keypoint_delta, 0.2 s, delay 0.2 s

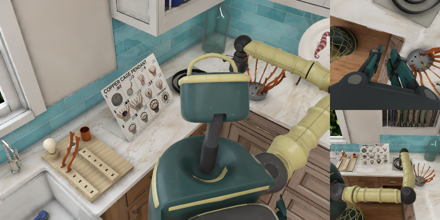R 377 947 1292, -2 100 4, 67 -1 74, 22. Base. Camera 1143, 1 66 75, 100 -1 0

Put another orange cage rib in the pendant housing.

R403497424495500504507501490 B500500500
